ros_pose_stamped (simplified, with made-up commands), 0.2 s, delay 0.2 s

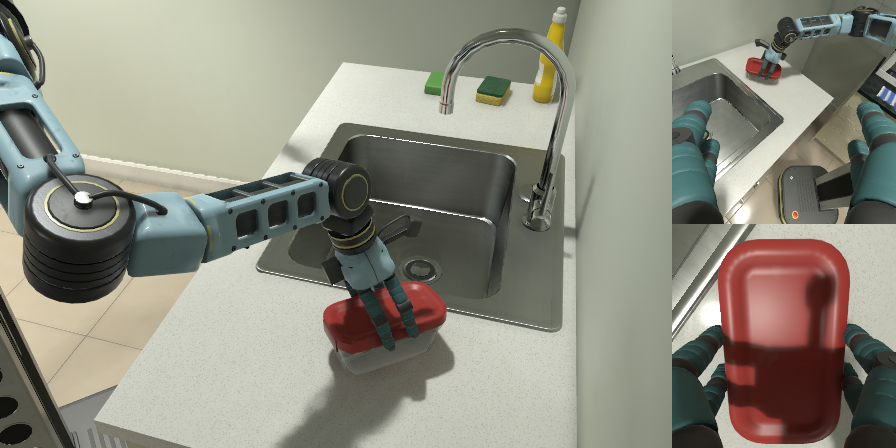R 460 -485 985, 25 -17 -95, -11 -98 15, 90, tips 19 -53 132, 19 54 133, -19 54 132, -19 -53 132. L 497 54 1346, -18 -87 -46, -97 8 24, 112, tips 19 66 131, 19 -66 131, -19 -66 131, -19 66 131. Camera 118 -992 1626, 37 69 -62, 88 -47 -1
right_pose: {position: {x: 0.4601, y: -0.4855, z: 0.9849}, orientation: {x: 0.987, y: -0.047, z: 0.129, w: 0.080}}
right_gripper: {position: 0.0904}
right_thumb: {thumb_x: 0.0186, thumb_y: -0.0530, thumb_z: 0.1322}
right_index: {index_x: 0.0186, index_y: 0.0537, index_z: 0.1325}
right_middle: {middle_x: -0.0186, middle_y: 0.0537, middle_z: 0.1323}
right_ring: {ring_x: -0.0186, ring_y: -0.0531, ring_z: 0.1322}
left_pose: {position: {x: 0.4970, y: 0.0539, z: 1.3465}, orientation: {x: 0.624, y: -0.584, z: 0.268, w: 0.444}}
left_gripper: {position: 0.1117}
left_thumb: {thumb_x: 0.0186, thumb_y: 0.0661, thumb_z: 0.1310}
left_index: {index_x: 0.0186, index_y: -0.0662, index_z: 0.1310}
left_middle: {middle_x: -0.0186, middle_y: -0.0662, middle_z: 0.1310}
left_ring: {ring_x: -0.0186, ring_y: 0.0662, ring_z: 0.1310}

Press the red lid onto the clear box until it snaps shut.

right_pose: {position: {x: 0.4597, y: -0.4873, z: 0.9763}, orientation: {x: 0.990, y: -0.055, z: 0.131, w: 0.014}}
right_gripper: {position: 0.0757}
right_thumb: {thumb_x: 0.0186, thumb_y: -0.0184, thumb_z: 0.1303}
right_index: {index_x: 0.0186, index_y: -0.0033, index_z: 0.1225}
right_middle: {middle_x: -0.0186, middle_y: -0.0023, middle_z: 0.1223}
right_ring: {ring_x: -0.0186, ring_y: 0.0022, ring_z: 0.1222}
left_pose: {position: {x: 0.4966, y: 0.0537, z: 1.3467}, orientation: {x: 0.623, y: -0.584, z: 0.269, w: 0.444}}
